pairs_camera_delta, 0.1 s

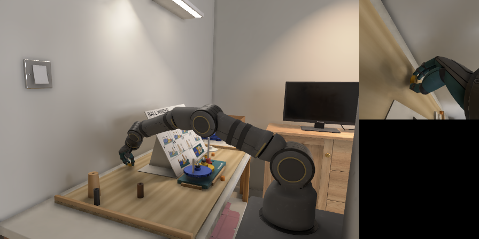R -225 195 1056, 17 84 51, -83 -16 54, 18, tips 12 21 104, 20 52 106, 5 53 105. Base. Camera 391, 1 -99 -15

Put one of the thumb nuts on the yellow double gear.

position x=-6 y=+4 z=-29 rotation rx=+0.0 ry=+0.1 rz=+0.0 grip=-15 thumb thumb_x=+3 thumb_y=+12 thumb_z=-3 index index_x=-1 index_y=-7 index_z=-2 middle middle_x=+0 middle_y=-5 middle_z=-3 | base forward=+0 left=+0 turn_left=+0.0
